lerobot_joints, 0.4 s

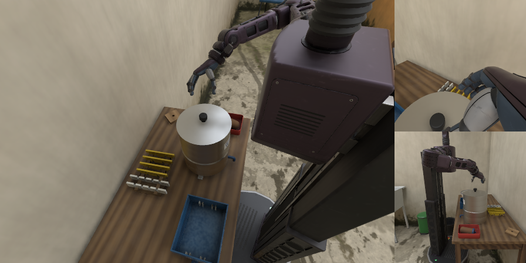R joints 57 79 -73 133 94 -34 28, 351 -120 376, -29 55 -78, 89 46 0, 68, tips 12 -1 104, 17 79 105, 3 80 105, -10 80 102, -23 80 89. Torso joints 838. Base. Camera 70 342 810, 37 -52 -77, -87 -49 -8
{"j1.pos": 56.9, "j2.pos": 79.1, "j3.pos": -73.1, "j4.pos": 132.8, "j5.pos": 94.1, "j6.pos": -33.7, "j7.pos": 28.2, "grip.pos": 84, "thumb_x.pos": 12.5, "thumb_y.pos": -0.8, "thumb_z.pos": 104.2, "index_x.pos": 17.4, "index_y.pos": 79.3, "index_z.pos": 105.4, "middle_x.pos": 3.4, "middle_y.pos": 79.5, "middle_z.pos": 104.8, "ring_x.pos": -10.4, "ring_y.pos": 79.6, "ring_z.pos": 102.4, "little_x.pos": -23.1, "little_y.pos": 79.7, "little_z.pos": 89.5, "t1.pos": 838.1, "forward.pos": 0.0, "left.pos": 0.0, "turn_left.pos": 0.0}

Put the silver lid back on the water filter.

{"j1.pos": 59.6, "j2.pos": 81.7, "j3.pos": -69.5, "j4.pos": 130.1, "j5.pos": 105.4, "j6.pos": -38.3, "j7.pos": 20.8, "grip.pos": 83, "thumb_x.pos": 12.5, "thumb_y.pos": -0.7, "thumb_z.pos": 104.2, "index_x.pos": 17.4, "index_y.pos": 79.5, "index_z.pos": 105.4, "middle_x.pos": 3.4, "middle_y.pos": 79.7, "middle_z.pos": 104.7, "ring_x.pos": -10.4, "ring_y.pos": 79.8, "ring_z.pos": 102.3, "little_x.pos": -23.2, "little_y.pos": 80.1, "little_z.pos": 90.1, "t1.pos": 838.1, "forward.pos": 0.0, "left.pos": 0.0, "turn_left.pos": 0.0}
